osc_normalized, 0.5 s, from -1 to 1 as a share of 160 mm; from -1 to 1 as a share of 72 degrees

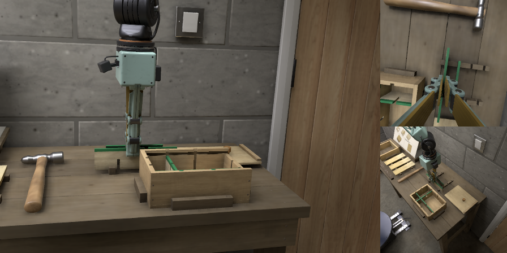R 705 -362 65, 0 0 -100, 100 0 0, 5. Camera -332 -217 389, 93 -26 -25, -26 -97 6

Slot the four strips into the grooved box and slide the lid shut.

[-0.078, -0.068, 0.472, 0.000, 0.000, 0.000, 1.00]
